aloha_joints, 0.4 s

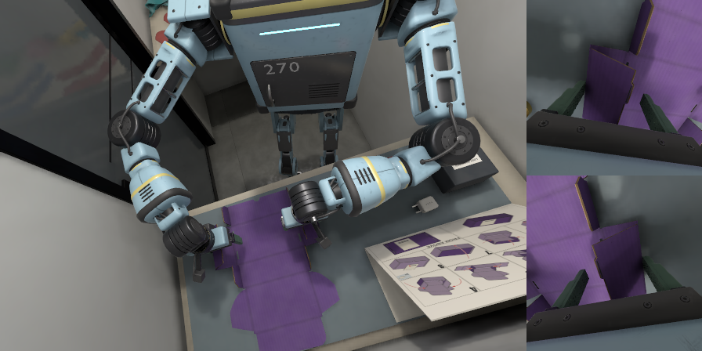R joints 83 37 -84 77 84 -81 21, 531 -235 70, -2 10 -100, 30 -95 -10, 90. L joints 77 13 -81 85 70 -86 88, 453 -3 68, 2 -10 -99, 31 -94 10, 91. Torso joints 513. Base. Camera 601 33 798, -37 -20 -91, -7 98 -19
[1.346, 0.224, -1.416, 1.483, 1.216, -1.502, 1.542, 0.82, 1.444, 0.642, -1.472, 1.336, 1.460, -1.410, 0.371, 0.82, 0.513, 0.000, 0.000, 0.000]

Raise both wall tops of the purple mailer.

[1.351, 0.244, -1.385, 1.524, 1.219, -1.492, 1.551, 0.82, 1.448, 0.654, -1.435, 1.335, 1.511, -1.431, 0.348, 0.82, 0.512, 0.000, 0.000, 0.000]
